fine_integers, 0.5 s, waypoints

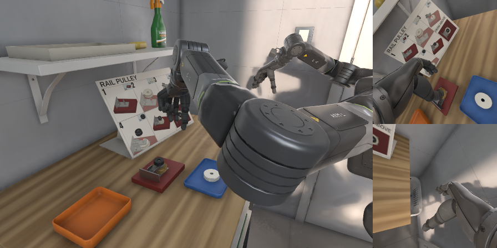R 566 -84 184, 0 0 -100, 100 0 0, 96, tips 15 -12 123, 21 106 124, 4 106 125, -13 107 122, -28 104 102. L 429 453 176, 0 0 -100, -100 9 0, 55, tips 15 -11 124, 24 -80 126, 6 -83 125, -10 -40 66, -22 -39 60. Base. Camera -94 742 419, 79 -48 -39, -52 -86 0
56559,-8448,18431,-22212,-22214,38,9600,1496,-1204,12306,2111,10564,12424,396,10632,12533,-1254,10668,12163,-2815,10435,10223,42903,45276,17623,21198,-23149,-41,5540,1513,-1095,12436,2372,-7993,12556,588,-8278,12534,-971,-4030,6637,-2151,-3871,6018,0,0,0

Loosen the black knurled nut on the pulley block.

56619,-8442,18386,-22211,-22207,51,9600,1492,-1200,12307,2112,10562,12425,393,10631,12533,-1256,10666,12164,-2816,10434,10224,43452,51955,9921,20329,-23985,-19,3336,1523,-2139,12364,2385,-7271,12495,586,-7369,12478,-971,-4033,6478,-2047,-3886,5960,5,-4,-2
